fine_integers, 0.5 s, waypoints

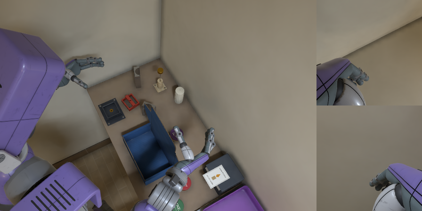R 452 -287 386, 73 68 9, 67 -68 -30, 96, tips 15 -12 123, 21 106 124, 4 106 125, -13 107 122. L 403 122 361, 36 -92 16, -93 -36 4, 96, tips 15 12 123, 21 -106 124, 4 -106 125, -13 -107 122. Base. Camera 124 -408 1177, 36 29 -89, 65 -76 1
45182,-28651,38556,-16871,-3751,-16353,9600,1492,-1201,12307,2112,10564,12424,394,10632,12533,-1256,10667,12163,40299,12241,36066,13517,-8799,15415,9600,1504,1196,12309,2112,-10564,12424,396,-10618,12530,-1256,-10691,12154,0,0,0

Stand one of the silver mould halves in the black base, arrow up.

45175,-28674,38549,-16871,-3750,-16353,9600,1492,-1200,12307,2112,10562,12425,393,10631,12533,-1256,10666,12164,40292,12219,36074,13518,-8801,15416,9600,1504,1196,12309,2112,-10563,12424,396,-10617,12530,-1256,-10692,12153,-525,-1567,-192
